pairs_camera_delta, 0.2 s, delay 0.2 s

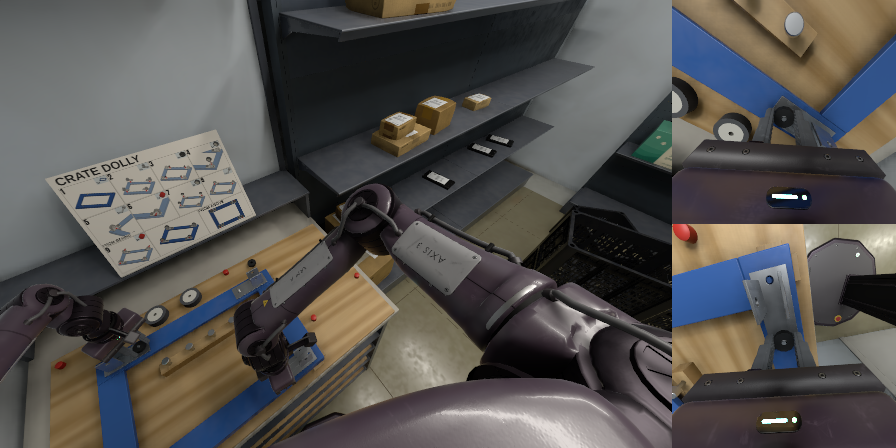R -137 384 643, 0 68 74, 49 64 -59, 27. L -544 337 685, 0 68 73, -37 68 -63, 27. Base. Camera 791, 0 -68 -74

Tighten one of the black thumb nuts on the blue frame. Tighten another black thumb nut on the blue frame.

R: position x=+0 y=+1 z=+0 grip=-27 | L: position x=-1 y=+0 z=+0 rotation rx=+0.4 ry=+4.1 rz=+4.4 grip=-27 | base forward=+0 left=+0 turn_left=+0.0
